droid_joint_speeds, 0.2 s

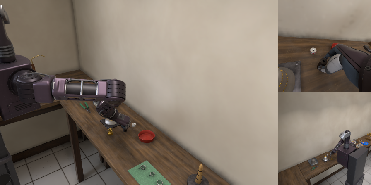R joints 87 40 -133 110 -155 68 -22, 499 -188 36, 25 22 -94, 66 -75 0, 9, tips 13 24 105, 13 55 106, 5 37 62, -8 34 55, -18 33 50. Torso joints 698. Base. Camera -146 -967 768, 62 64 -46, 72 -69 1

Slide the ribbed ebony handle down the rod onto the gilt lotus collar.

[0.00, 0.00, 0.00, 0.00, 0.00, 0.00, 0.00, 1.00, 0.005, 0.024, -0.013, 0.004, -0.019, -0.013, 0.000, 0.000, -0.011, 0.000, -0.001, -0.011, -0.001, 0.000, -0.005, 0.000, 0.000, 0.000, 0.00]
